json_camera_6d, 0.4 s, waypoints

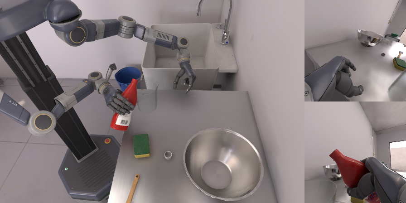R -85 16 864, 83 55 5, -1 12 -99, 49, tips 15 12 124, 20 91 127, 4 62 125, -12 73 121, -28 79 109. L 145 -65 1030, -41 90 14, -75 -42 52, 33, tips 15 -13 124, 15 -79 126, 6 -44 74, -10 -40 66, -21 -39 59. Camera 793, -8 -66 -75
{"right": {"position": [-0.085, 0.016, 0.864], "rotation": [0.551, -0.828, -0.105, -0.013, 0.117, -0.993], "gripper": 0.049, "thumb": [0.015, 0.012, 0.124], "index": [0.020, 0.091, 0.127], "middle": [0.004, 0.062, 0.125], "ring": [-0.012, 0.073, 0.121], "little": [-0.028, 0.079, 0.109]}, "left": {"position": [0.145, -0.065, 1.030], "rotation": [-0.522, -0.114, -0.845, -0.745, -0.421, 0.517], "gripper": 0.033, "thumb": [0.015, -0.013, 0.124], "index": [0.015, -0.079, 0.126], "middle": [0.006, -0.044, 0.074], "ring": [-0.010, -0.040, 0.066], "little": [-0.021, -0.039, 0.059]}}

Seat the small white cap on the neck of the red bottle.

{"right": {"position": [-0.084, 0.004, 0.855], "rotation": [0.627, -0.773, 0.103, 0.065, -0.080, -0.995], "gripper": 0.034, "thumb": [0.016, 0.049, 0.115], "index": [0.020, 0.083, 0.128], "middle": [0.005, 0.052, 0.121], "ring": [-0.012, 0.071, 0.121], "little": [-0.027, 0.077, 0.109]}, "left": {"position": [0.155, -0.072, 1.050], "rotation": [-0.463, -0.170, -0.870, -0.734, -0.478, 0.483], "gripper": 0.027, "thumb": [0.015, -0.017, 0.125], "index": [0.015, -0.077, 0.126], "middle": [0.006, -0.043, 0.074], "ring": [-0.011, -0.040, 0.066], "little": [-0.022, -0.039, 0.060]}}
